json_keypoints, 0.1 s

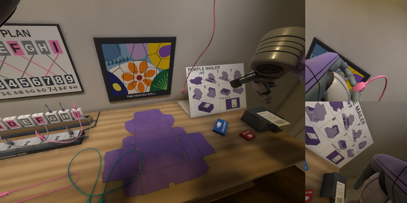R 529 -387 252, -8 -60 -79, 96 -27 11, 14, tips 15 27 125, 15 67 126, 6 44 74, -10 40 66. L 558 -116 531, 67 -61 -42, -67 -74 0, 4, tips 18 -33 106, 19 -60 108, 7 -45 63, -10 -42 56. Base. Head 0 33. Camera 200 0 441, 84 0 -54, 0 -100 0
{"right": {"points": [538.3, -315.1, 346.9, 512.4, -382.9, 249.9, 544.6, -392.0, 253.5], "thumb": [14.9, 26.7, 124.6], "index": [14.9, 66.6, 126.0], "middle": [5.9, 44.0, 74.3], "ring": [-9.9, 40.3, 66.2]}, "left": {"points": [477.6, -43.1, 582.1, 549.9, -125.1, 531.2, 566.1, -107.4, 531.3], "thumb": [18.1, -33.4, 106.1], "index": [18.6, -59.8, 107.7], "middle": [6.7, -45.0, 62.8], "ring": [-10.0, -42.2, 55.9]}, "base": [0.0, 0.0, 0.000], "head": [-0.001, 0.571]}

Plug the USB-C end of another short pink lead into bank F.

{"right": {"points": [538.3, -315.0, 346.9, 512.3, -382.9, 249.8, 544.7, -392.0, 253.5], "thumb": [15.2, 27.5, 124.6], "index": [15.4, 66.5, 126.0], "middle": [6.1, 43.7, 74.6], "ring": [-9.9, 40.2, 66.4]}, "left": {"points": [477.6, -43.1, 582.1, 551.3, -123.7, 531.3, 564.7, -108.9, 531.3], "thumb": [18.5, -41.3, 102.4], "index": [19.3, -51.4, 103.7], "middle": [6.7, -45.1, 62.8], "ring": [-9.9, -42.2, 55.8]}, "base": [0.0, 2.9, 0.001]}
